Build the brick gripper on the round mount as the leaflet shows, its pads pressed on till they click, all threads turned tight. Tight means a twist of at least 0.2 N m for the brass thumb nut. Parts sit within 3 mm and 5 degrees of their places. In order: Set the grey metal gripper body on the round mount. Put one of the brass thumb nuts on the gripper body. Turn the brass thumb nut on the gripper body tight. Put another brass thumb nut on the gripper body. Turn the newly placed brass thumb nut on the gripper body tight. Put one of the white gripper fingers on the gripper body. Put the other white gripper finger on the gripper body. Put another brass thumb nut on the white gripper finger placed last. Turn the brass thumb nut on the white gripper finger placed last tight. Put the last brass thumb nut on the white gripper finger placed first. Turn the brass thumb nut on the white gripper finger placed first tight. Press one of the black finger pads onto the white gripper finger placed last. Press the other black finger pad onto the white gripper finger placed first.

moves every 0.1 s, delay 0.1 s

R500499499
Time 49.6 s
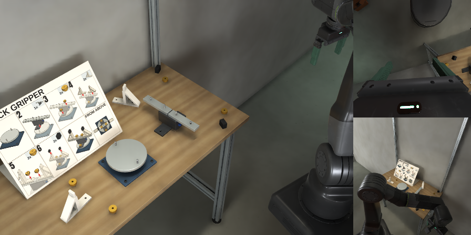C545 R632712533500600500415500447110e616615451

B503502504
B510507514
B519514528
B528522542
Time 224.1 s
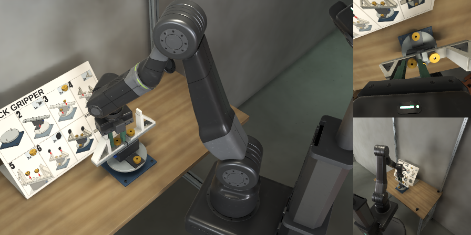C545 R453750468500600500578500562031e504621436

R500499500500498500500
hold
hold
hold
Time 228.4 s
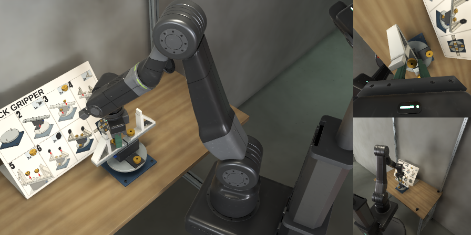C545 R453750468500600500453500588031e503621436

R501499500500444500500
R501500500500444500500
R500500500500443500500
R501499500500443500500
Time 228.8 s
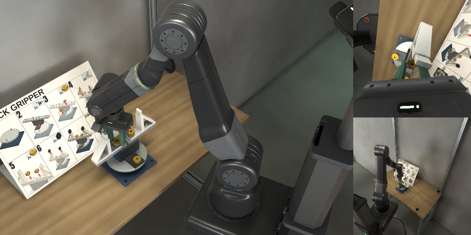C545 R453750468500600500403500523031e504621436

R501499500500443500500
R501500500500443500500
R501500499500444500500
R501499499500444500500
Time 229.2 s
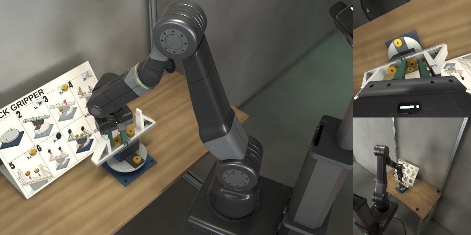C545 R453750468500600500419500441031e504621436

R501499500501443500500
R500499500501443500500
R501500500500443500500
R501500500500443500500
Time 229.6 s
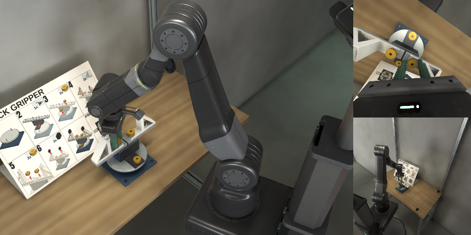C545 R453750468500600500492500400031e504621436

R501499500500444500500
R501499499501444500500
R501499500501443500500
R501500500500443500500
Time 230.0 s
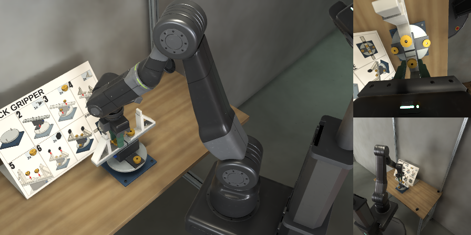C545 R453750468500600500570500428031e504621436

R501500500500447500469
R501500500500467500500
hold
R500499500
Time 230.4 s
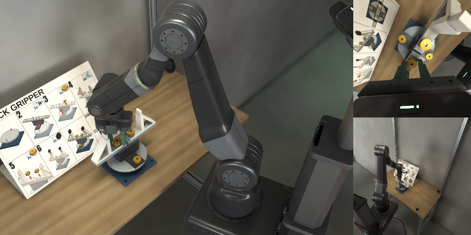C545 R453750468500600500600500491025e504621436

R501499500500500500500
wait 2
R501499500500523500500
R501499500500546500500
R501499500500554500500
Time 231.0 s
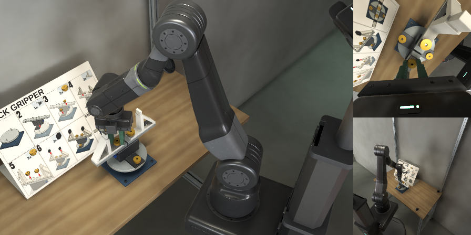C545 R453750468500600500598500479023e504621436

R501499500500555500500
R501499500500555500500
R501499500500555500500
R501499500500555500500
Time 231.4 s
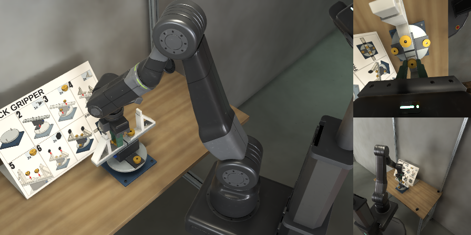C545 R453750468500600500551500414023e504621436

R501499500500555500500
R501499500500555500500
R501499500500555501500
R501499500500555501500
